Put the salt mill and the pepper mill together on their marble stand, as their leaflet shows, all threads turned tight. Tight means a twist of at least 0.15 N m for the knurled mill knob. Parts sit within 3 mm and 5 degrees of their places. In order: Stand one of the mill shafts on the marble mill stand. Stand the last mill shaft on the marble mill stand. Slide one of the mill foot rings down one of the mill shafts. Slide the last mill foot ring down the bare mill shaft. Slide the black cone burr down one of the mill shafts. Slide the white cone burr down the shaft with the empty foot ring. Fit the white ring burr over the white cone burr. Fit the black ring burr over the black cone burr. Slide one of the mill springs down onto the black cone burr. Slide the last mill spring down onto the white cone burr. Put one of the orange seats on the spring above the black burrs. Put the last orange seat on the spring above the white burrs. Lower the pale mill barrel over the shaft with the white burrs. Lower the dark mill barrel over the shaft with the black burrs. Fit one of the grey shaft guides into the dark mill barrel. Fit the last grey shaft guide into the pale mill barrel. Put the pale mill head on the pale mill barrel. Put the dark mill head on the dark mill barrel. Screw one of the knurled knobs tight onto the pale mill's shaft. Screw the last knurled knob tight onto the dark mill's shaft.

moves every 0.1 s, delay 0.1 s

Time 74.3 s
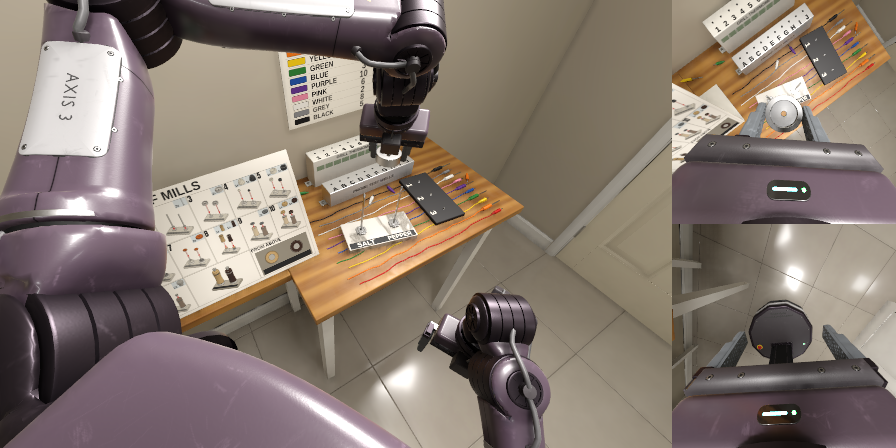C550 R555651288500600500583500445110e548629203 L528591374510589545598500479051e450517330 E533549

hold
hold
hold
hold
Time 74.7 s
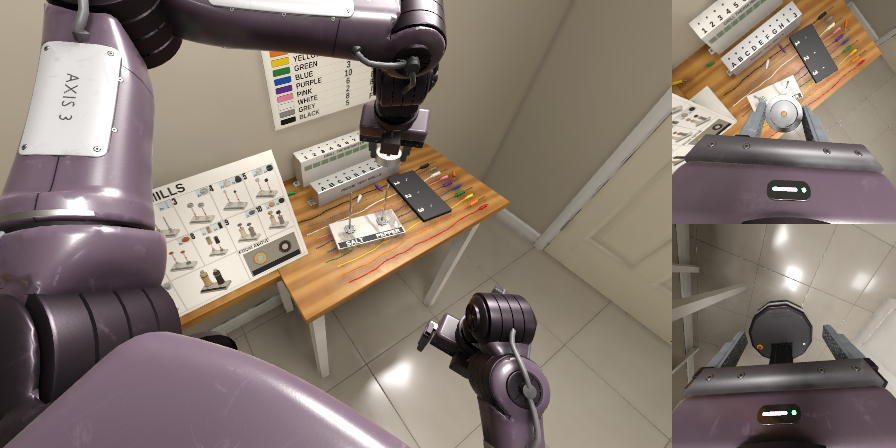C550 R556651288500600500583500445110e549629204 L528591374510589545598500479051e450517330 E533549

hold
hold
hold
hold
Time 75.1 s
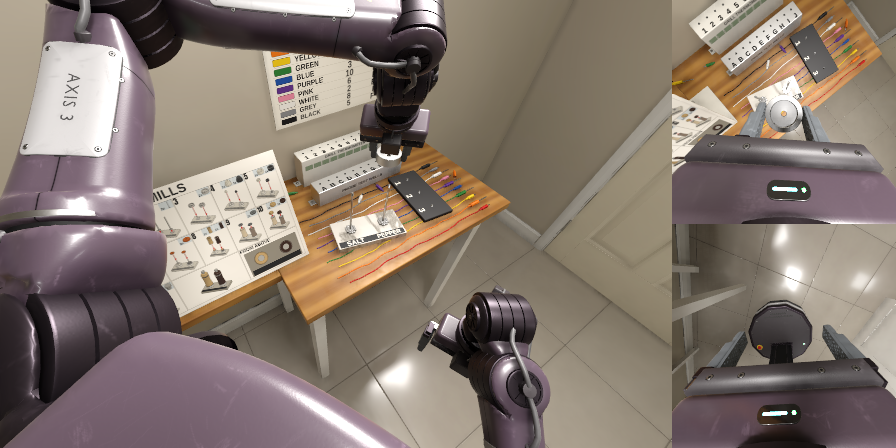C550 R556651288500600500583500445110e549629204 L528592374510589544598500479051e450517330 E533549

hold
hold
L501505501
L503512503
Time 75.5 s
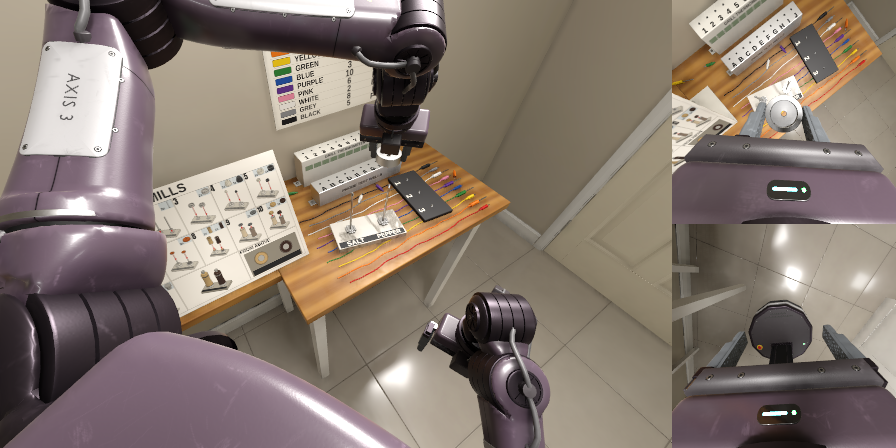C550 R556651288500600500583500445110e549629204 L528592374510589545598500479051e450518330 E533549

L505523507
L507532511
L508539514
L509541515
